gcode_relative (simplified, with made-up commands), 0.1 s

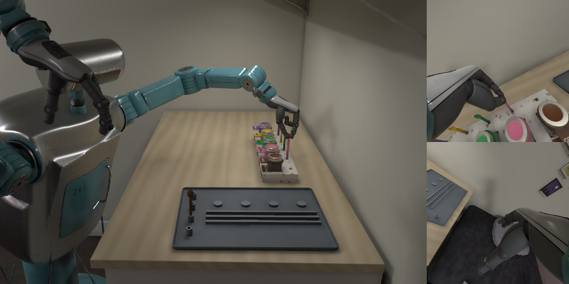R 444 -314 360, 0 0 -100, 100 0 0, 96, tips 15 -12 123, 21 106 124, 4 106 125. L 699 410 119, 16 -21 -96, -92 -40 -7, 0, tips 16 -39 123, 17 -53 125, 6 -45 62. Base. Camera 880 -840 566, -32 88 -36, 94 34 0

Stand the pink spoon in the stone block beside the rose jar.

T2 G91 G1 X0.1 Y0.2 Z-5.3
